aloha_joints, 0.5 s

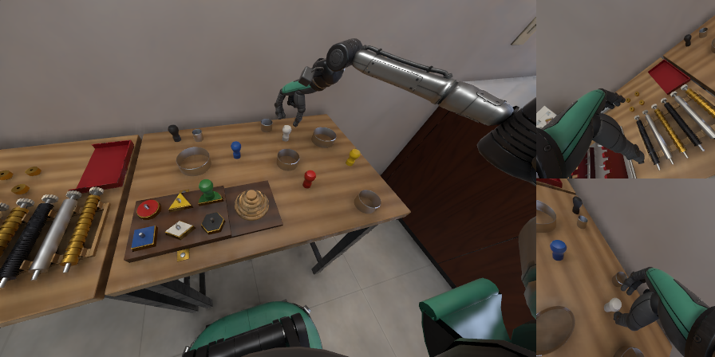R joints 100 56 -86 87 89 -55 1, 636 -235 84, 0 1 -100, 86 51 0, 42, tips 15 18 125, 24 75 125, 6 75 125, -10 40 66, -21 39 59. L joints 115 105 -74 113 93 -81 9, 417 472 228, 0 0 -100, -100 0 0, 96, tips 15 12 123, 21 -106 124, 4 -106 125, -13 -107 122, -28 -104 102. Torso joints 179. Base. Camera 171 -23 397, 60 -21 -77, -26 -96 6
[2.007, 1.826, -1.292, 1.976, 1.617, -1.410, 0.164, 1.00, 0.015, 0.012, 0.123, 0.021, -0.106, 0.124, 0.004, -0.106, 0.125, -0.013, -0.107, 0.122, -0.028, -0.104, 0.102, 1.745, 0.975, -1.498, 1.519, 1.549, -0.967, 0.016, 0.43, 0.015, 0.018, 0.125, 0.024, 0.075, 0.125, 0.006, 0.075, 0.125, -0.010, 0.040, 0.066, -0.021, 0.039, 0.059, 0.179, 0.000, 0.000, 0.000]

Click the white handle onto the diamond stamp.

[2.006, 1.826, -1.293, 1.976, 1.616, -1.410, 0.164, 1.00, 0.015, 0.012, 0.123, 0.021, -0.106, 0.124, 0.004, -0.106, 0.125, -0.013, -0.107, 0.122, -0.028, -0.104, 0.102, 1.733, 0.974, -1.518, 1.517, 1.533, -0.935, 0.015, 0.43, 0.015, 0.018, 0.125, 0.024, 0.075, 0.125, 0.006, 0.075, 0.125, -0.010, 0.040, 0.066, -0.021, 0.039, 0.059, 0.179, 0.000, 0.000, 0.000]
